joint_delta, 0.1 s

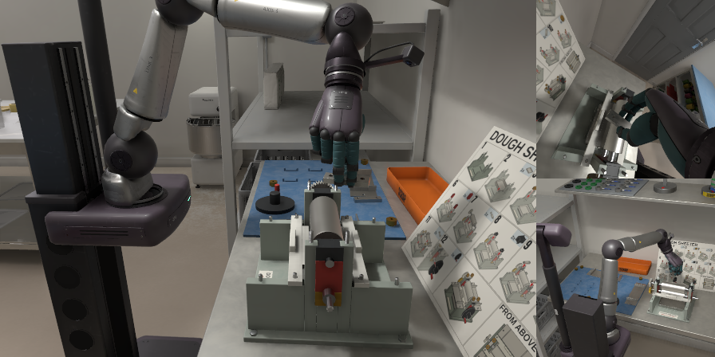R joints 1 25 -24 78 -19 74 83, 519 -230 223, 2 13 -99, -19 -97 -14, 15, tips 15 31 124, 23 62 125, 6 61 125, -10 42 56, -22 42 51. Torso joints 574. Base. Camera 450 -843 439, -9 94 -34, 100 8 -2

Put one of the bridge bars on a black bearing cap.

R553488487515475424399485t500514496i499494498m500493497r500501500l501500500 B500500500
